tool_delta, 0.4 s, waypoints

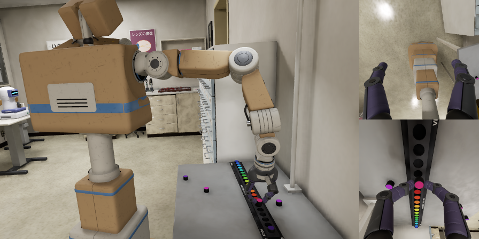R 245 470 749, 0 97 26, -100 0 3, 16, tips 0 -16 146, 0 16 146. L -279 193 1358, 0 100 0, 96 0 -29, 126, tips 0 75 146, 0 -74 147. Base. Camera 523, -1 22 97, 100 6 0

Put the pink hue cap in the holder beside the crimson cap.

R507497511501500500485t500511496i500484494 L500500500500500500500 B500500500
